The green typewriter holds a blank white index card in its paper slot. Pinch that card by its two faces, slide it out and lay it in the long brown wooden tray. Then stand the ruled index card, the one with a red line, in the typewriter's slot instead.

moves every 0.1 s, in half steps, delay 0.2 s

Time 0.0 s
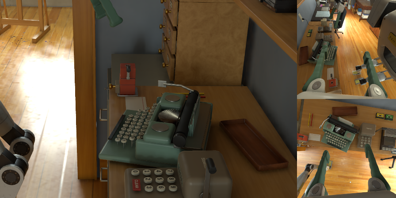C524 R472584558543590505534488407124e385502505 L454556658484550415402505521124e444558782

hold
R500506500 L500506500
R500518500e501514502 L502518500e504520499
R500532500e501528502 L502532500500500502500e507538497
R500544500500500502500e504538501 L500544500e509548498
R502552500e507544497 L500550500e506552499
R500548500e503546497 L500548500e506550499
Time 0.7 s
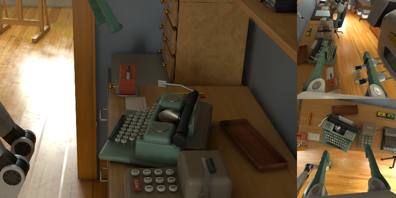C524 R472591558543590504534488407124e385508505 L454563658483549415402504521124e445566782

R500542500e500544498 L500542500e506546499
R500540500e499542498 L500540500e509542498
R500540500e500544498 L500542500e507544497
R500540500e501544496 L500542500e507544497
R500540500e501542496 L500540500e506542499
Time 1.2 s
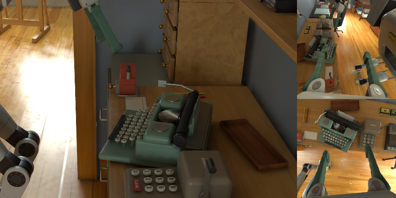C524 R472604558542590504534488407124e386520505 L454576658483549415402504521124e447579782

R500540500e500542498 L500540500e506542499
R500538500500500498500e499544498 L500538500e509542498
R500530500e496540499 L498530500e509536496
R500516500e496524501 L498516500500500498500e507522496
L498504500
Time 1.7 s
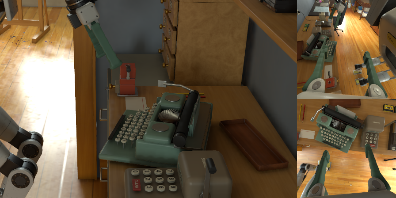C524 R472613558543590505534488407124e386532504 L454586658484549415402504521124e449590782

hold
hold
hold
hold
R511508496506494499460
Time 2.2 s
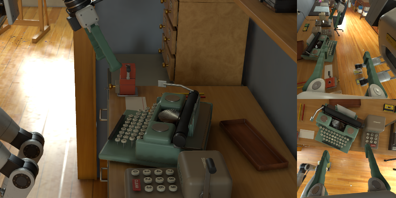C524 R472614558543590505534488407124e386533504 L454586658484550415402505521124e449591781

R522514493513488497460
R538524486522480493460e488592456
R552532481529474490460e488616454
R560536481531470491460
R561538483531468491460
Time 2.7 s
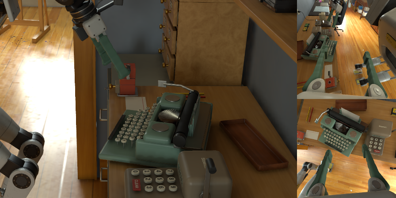C524 R480619555545586525547501412092e384552495 L454586658484550415402505521124e449591781

R561536485529470490460e523602481
R551528491521476490460e535588492
R540520495512482494472e550598497
R533514497507484496500e562608508
R533514499507484496500e566596515
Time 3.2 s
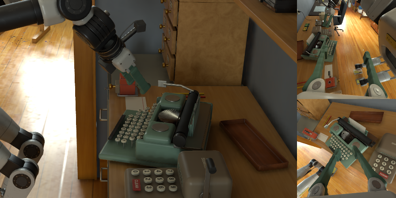C524 R494627552540574555568516429027e392581490 L454586658484550415402505521124e449591781

R533518497509484496500e565574519
R535514500505484497500e566556525
R534512506500484498500e566532525
R535510510499484498500e559500520
R537510509499484498500e551484518
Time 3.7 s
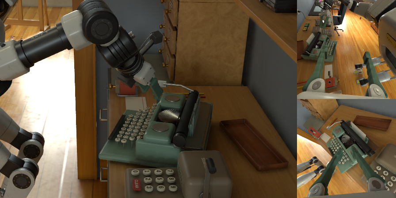C524 R503631552533568565579518442027e410599496 L454586658484550415402505521124e449591781

R537510509499484496500e549480518
R535510508497484497500e549472519
R535508510495484497500e551464520
R536506512493486496500e550464522
R536506514491486496500e552462524
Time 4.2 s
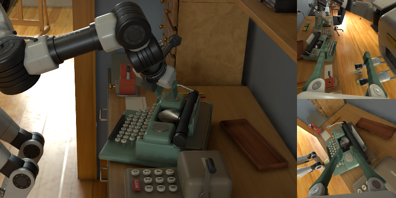C524 R513633555524569569588515455027e424593501 L454586658484550415402505521124e449591781

R536506514488486497500e551458530
R538506515488486497500e555458535
R548506525483482494500e565450548
R558504534477478493500e578440569
R552500531477480495500e574444572
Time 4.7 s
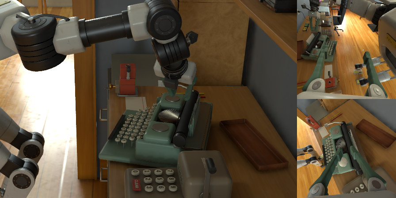C524 R524635560516575564594507468027e440581512 L454586658484550415402505521124e449591781

R538500523481486496500e547454554
R520502511486492497500e524474530
Re506486510
hold
R502498500
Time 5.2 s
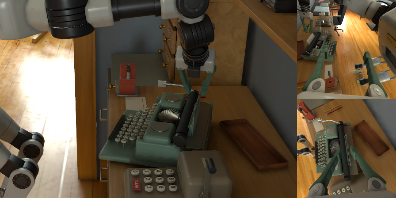C524 R532635565512583555598500479027e451571524 L454586658484550415402505521124e449591781

hold
R501510504
R501524504e497506493
R503534507e495506495
R504536509e497508495
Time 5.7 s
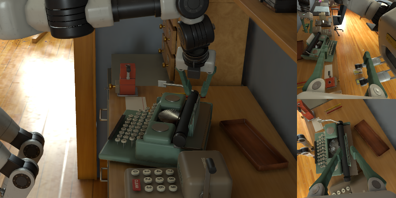C524 R533638565512583554598500479027e451571524 L454586658484550415402505521124e449591781

R502534509e497508493
R503530507e497506495
R501520504
hold
hold
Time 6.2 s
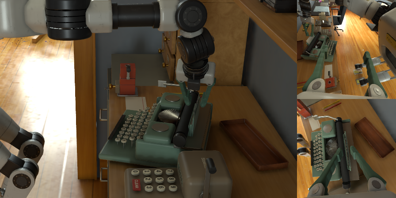C524 R533645567512583555598500479027e451573523 L454586658484550415402505521124e449591781

R500498500500500500473
hold
hold
hold
hold
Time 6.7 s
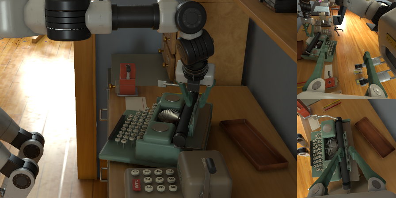C524 R533645567512583555598500479006e450573523 L454586658484550415402505521124e449591781

hold
hold
R500488500
R500468500e498474501
R500446500e495452505
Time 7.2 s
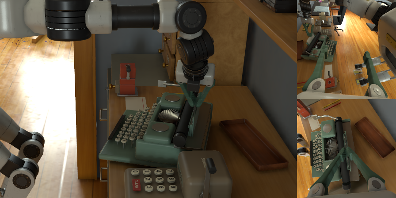C524 R533645567512583555598500479000e450573523 L454586658484550415402505521124e449591781

R500434500e496446509
R507432504499498498500e503454515
R520438513499496494500e506458520
R543464526501490486500e516472530
R571494541501486478500
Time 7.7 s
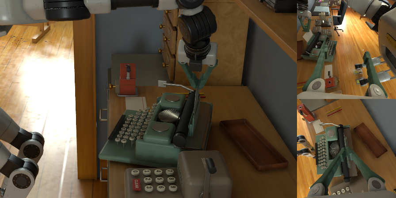C524 R535628569513583555598498480000e450560526 L454586658484550415402505521124e449591781

R586516553500484471500
R590522554501482467500 L502500500
R585528550501482467500
R579536547501484467500
R570548543502484466500
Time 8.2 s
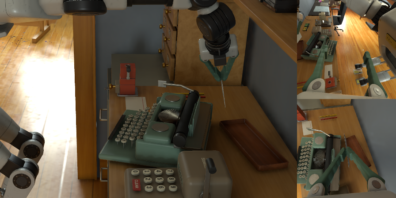C524 R556631582523578559597474497000e460564539 L454586658484550415402505521124e450591781

R564560535502482466500
R553576527501482467500
R540588524501484467500
R529594517501486469500e498568491
R521594509502486472500e497570497
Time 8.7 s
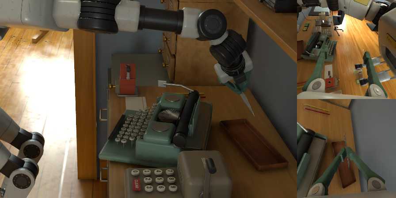C524 R572648591534569564584447513000e466580547 L454586658484550415402505521124e449591781

R511580507503488476500e498564500
R505558503502494484500e496550499
R504532499500498492500e497528503
hold
R500502500500500498500
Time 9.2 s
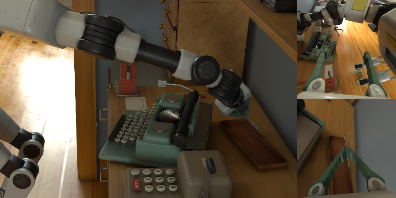C524 R575666593539562568572434519000e466594548 L454586658484550415402505521124e449591781

hold
hold
R500508498
R500520500
R500526502
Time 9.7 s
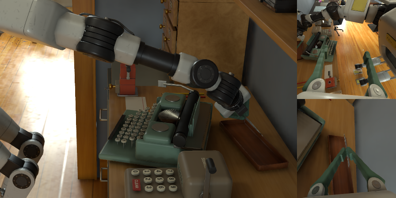C524 R575667593539562568572433519000e466594548 L454586658484550415402505521124e449591781

R500526502500502500536
R502522500
R508514502
R507510504
hold
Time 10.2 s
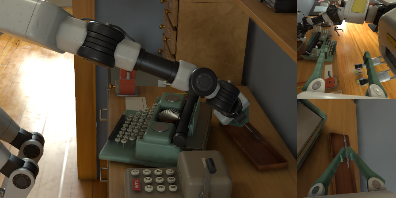C524 R576672593540562568572433519018e467599552 L454586658484550415402505521124e449591781

hold
hold
hold
hold
R492486498
R483470494
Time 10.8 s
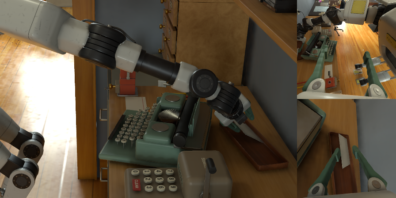C524 R576673594540562568572433519042e467600553 L454586658484550415402505521124e449591781

R481452494
R484440498500502502474
R479428510501504504500
R467422519504506507500
R455418525506508510500
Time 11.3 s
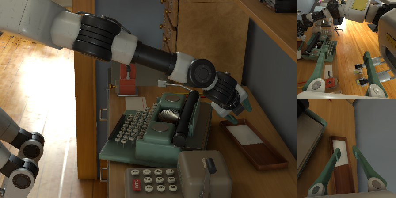C524 R572662593541562567573433517041e463586540 L454586658484550415402505521124e449591781

R448416529506510510500
R445416533507510512500
R445418533507510512500
R443424534507510512500e464452467
R436428537509512514500e464458469
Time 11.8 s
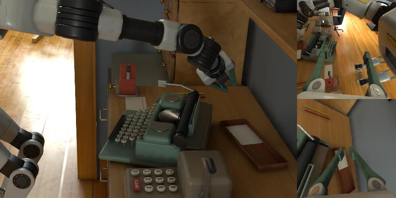C524 R559639600542562567579439506016e452572525 L454586658484550415402505522124e449591781

R429440543509514516500
R422456546510516519500
R417474549512518519500
R413496550514520520500
R414514552514520520500
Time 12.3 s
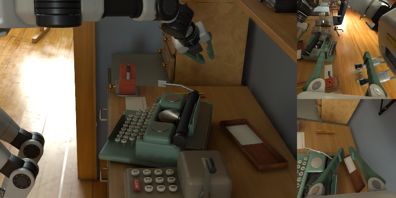C524 R540623611543562566587451490016e443565517 L454586658484550415402505522124e449591781

R417530551512520521500
R419542549512520521500e497510495
R421548548512520519500e500510498
R422550546514518520500
R422550546512518519500
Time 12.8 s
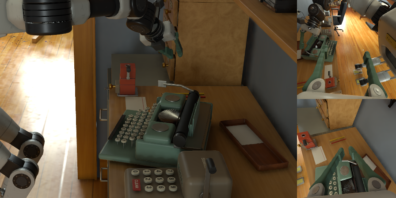C524 R517630625545563564589470467016e440568514 L454586658484550415402505522124e449591781

R424550546512520519500
R426556546512520519500
R437564549510516517500
R451574550509514514500e543536537
R470584549507510512500
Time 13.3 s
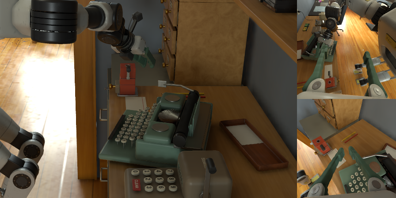C524 R496644637545564563585490448016e446576518 L454586658484550415402505521124e450591781

R487588546504508509500
R505590542503504505500
R518584537e526562539
R519566525
R513540515
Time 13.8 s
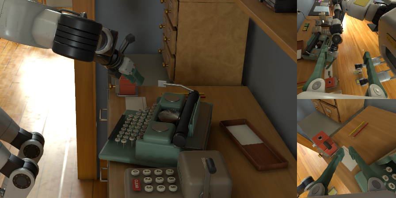C524 R492668650545565562581500441016e457591530 L454586658484550415402505521124e449591781

R506518508
R501506502
hold
hold
R505514505
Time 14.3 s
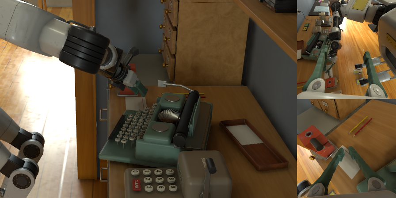C524 R494675653545564562581500442016e458596533 L454586658484550415402505521124e449591781

R508526510
R509534512
R507532512
R504528507
R500522502
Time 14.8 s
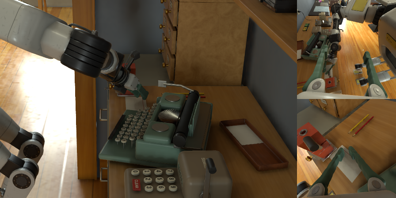C524 R496681655545564562581500442016e459601536 L454586658484550415402505521124e449591781

R484512498e498506500
R466508496
R454510496
R448510496
R446510496
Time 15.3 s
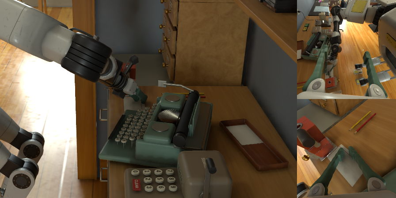C524 R492684656545563563581500441016e458603535 L454586658484550415402505521124e449591781

R444510495
R444510495e492514492
R446510496
R454510496
R464510496
